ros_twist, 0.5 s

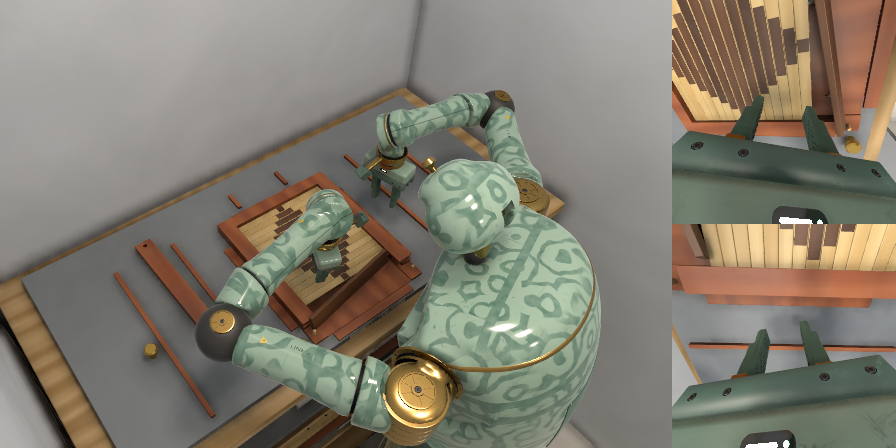R 409 -264 98, 0 0 -100, 100 -10 0, 40. L 433 -2 106, 17 -10 -98, -73 65 -19, 52. Base. Camera 41 663 1137, 31 -58 -76, -85 -52 5

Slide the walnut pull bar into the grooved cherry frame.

right_twist: {linear: {x: 0.000, y: 0.000, z: 0.000}, angular: {x: 0.00, y: 0.00, z: 0.00}}
right_gripper: {position: 0.040}
left_twist: {linear: {x: 0.152, y: 0.103, z: -0.001}, angular: {x: 0.11, y: 0.06, z: -0.72}}
left_gripper: {position: 0.052}
cmd_vel: {linear: {x: -0.001, y: 0.000}, angular: {z: 0.000}}
